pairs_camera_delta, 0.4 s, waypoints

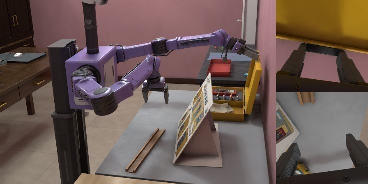R 88 37 1762, 14 76 64, -96 -5 27, 90. L 611 -190 1913, 89 45 -11, 27 -32 91, 60. Base. Camera 756, -4 -95 -32

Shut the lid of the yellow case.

R: position x=+0 y=+0 z=+0 rotation rx=+0.6 ry=+0.0 rz=-0.1 | L: position x=-19 y=-2 z=+4 rotation rx=+0.0 ry=+0.0 rz=-0.1 grip=-10 | base forward=+0 left=+0 turn_left=+0.0
